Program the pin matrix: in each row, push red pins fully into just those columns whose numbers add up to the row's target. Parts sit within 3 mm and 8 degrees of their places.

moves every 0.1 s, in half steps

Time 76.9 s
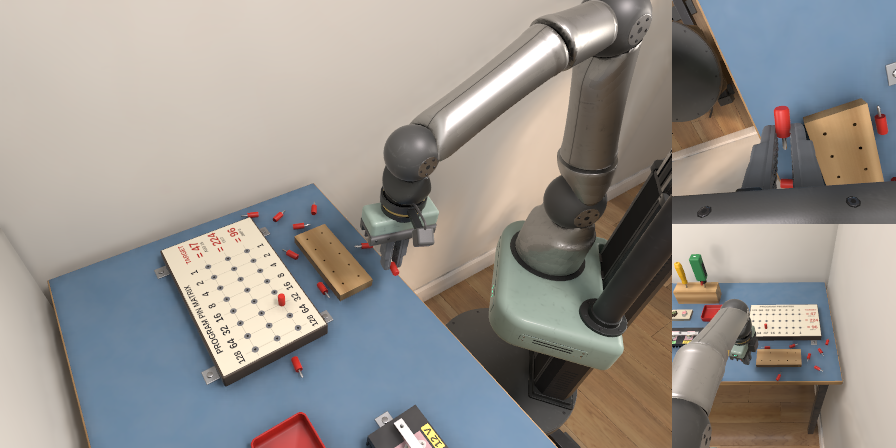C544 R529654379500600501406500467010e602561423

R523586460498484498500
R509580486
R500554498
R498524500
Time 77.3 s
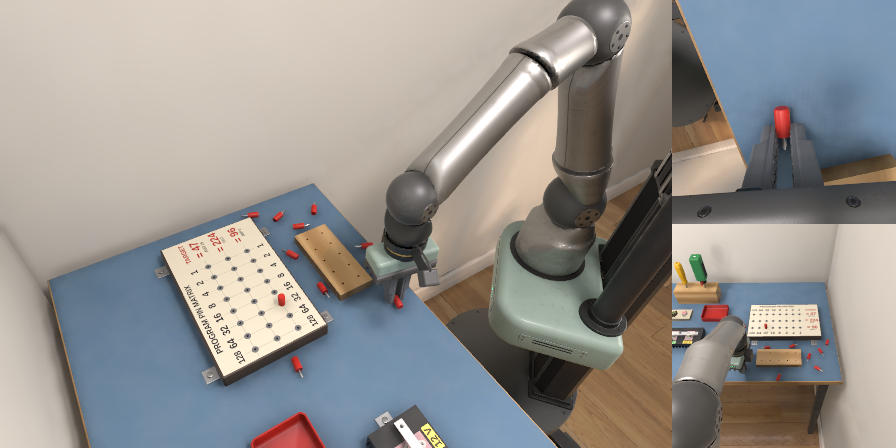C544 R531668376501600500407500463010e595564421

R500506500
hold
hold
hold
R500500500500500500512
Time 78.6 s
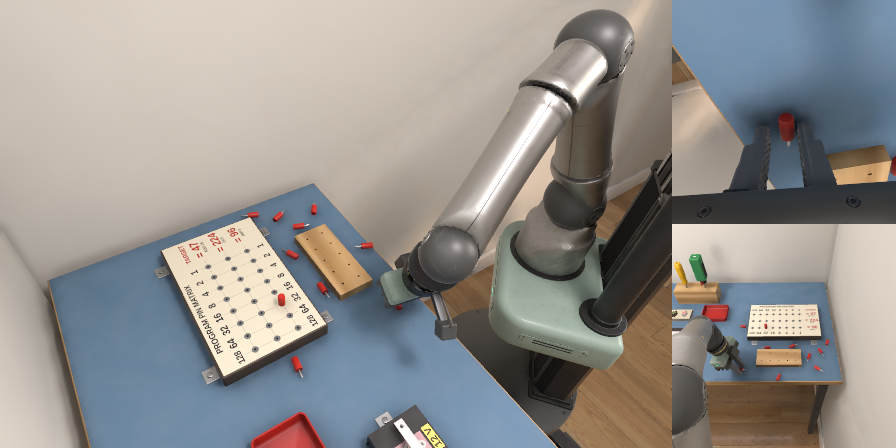C544 R532667374484589542407500463022e592566411

R502494488564500525500e473538411
R502496490551500521500e481534425
R501502494524500511500
R500504502505500503478
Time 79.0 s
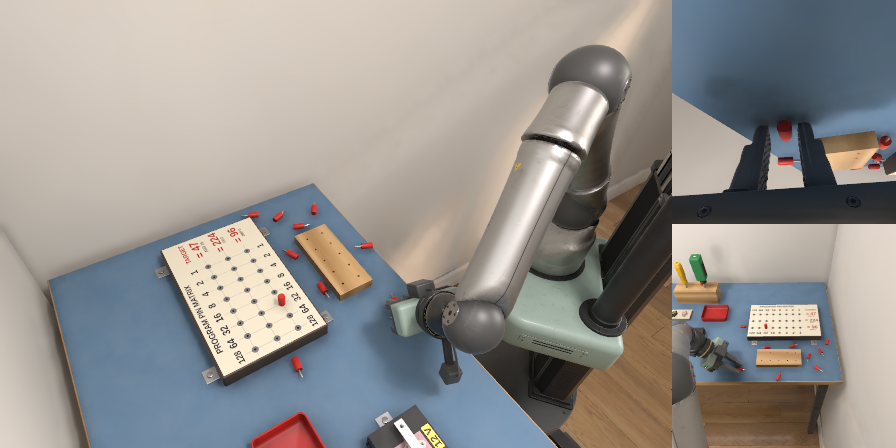C544 R532667373474571566407499463022e588573396

hold
hold
hold
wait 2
R496456497496504497500
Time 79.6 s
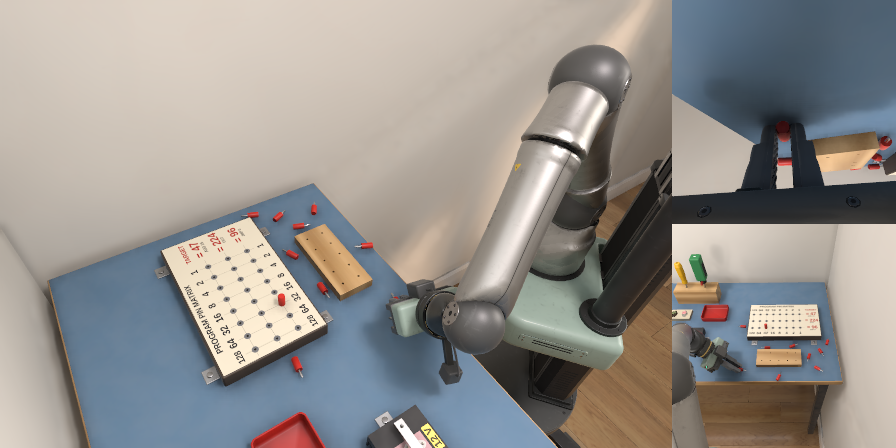C544 R533666373474571566407500463010e588573396

R489414496489510496500
R468412487471526492500
R446436477453542488500
R432460474443550490500
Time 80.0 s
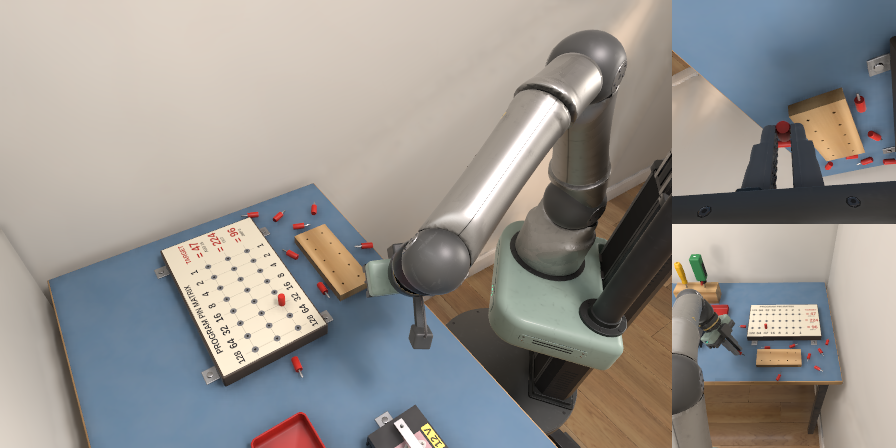C544 R524649369493587548401499486010e588570403

R430476471438554495500
R429488469436554503500
R429492469437554509500
R430496471439556516500
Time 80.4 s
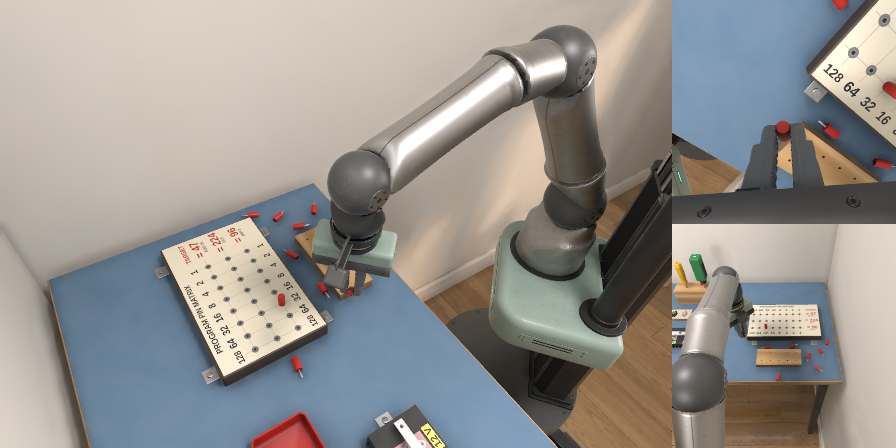C544 R509646362501600504404500527010e581572410

R428500471440556522500
R429502469443556529500
R429504469446556536500
R431510469449556540500
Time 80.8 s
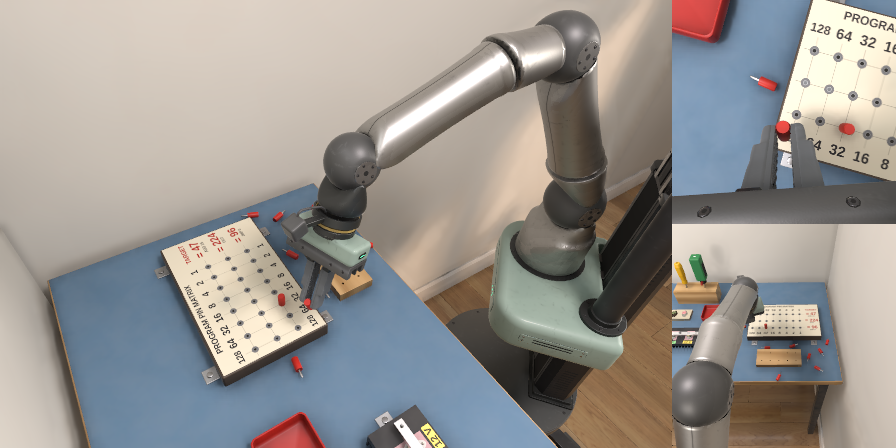C544 R493646355472591468424499565010e584569416

R434516472454554544500
R446532477468544538500
R463544482477530530500
R482538490488516518500
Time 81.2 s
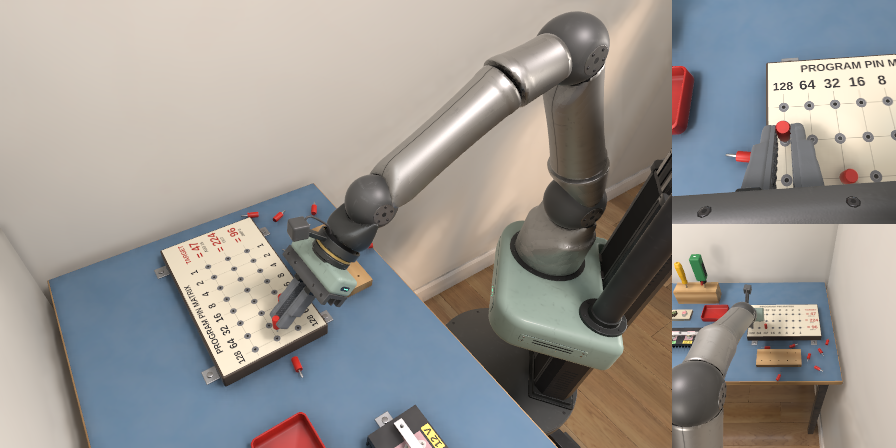C544 R482653351442571462445500584010e586569414

R496520497
hold
hold
hold
R502502498
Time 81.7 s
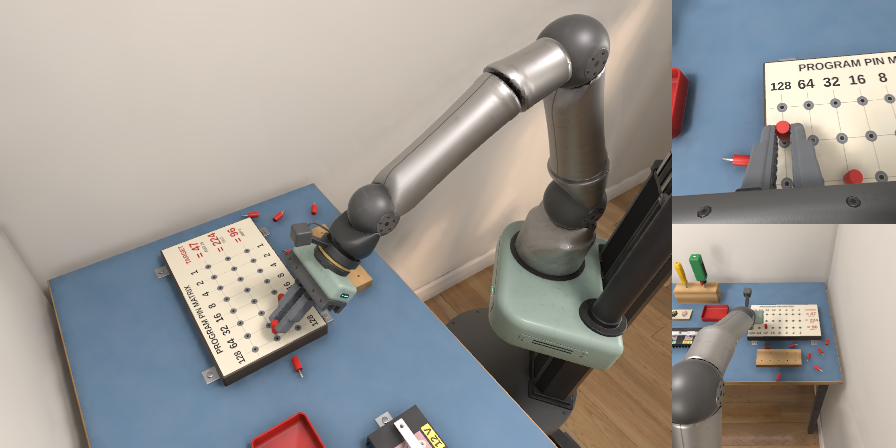C544 R482654350440570462446500584010e586569412

hold
R500504500
R502508500
R502514500
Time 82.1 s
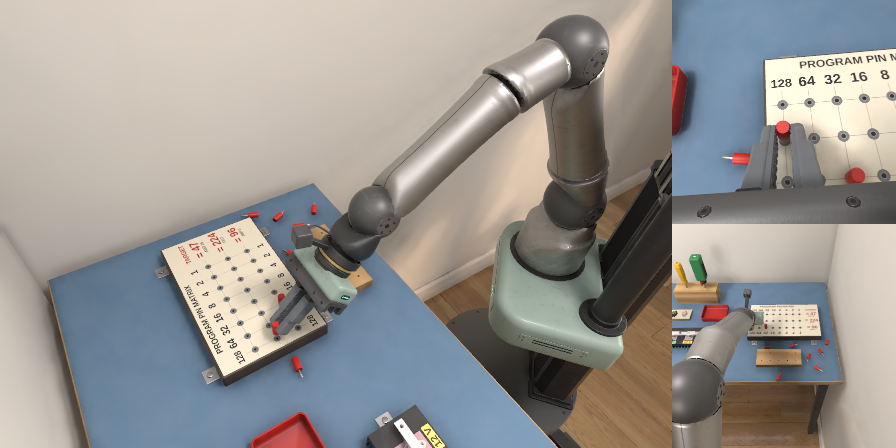C544 R482655350440571462446500584010e586569412

R500516500
R500524500
R500532500
R500532500
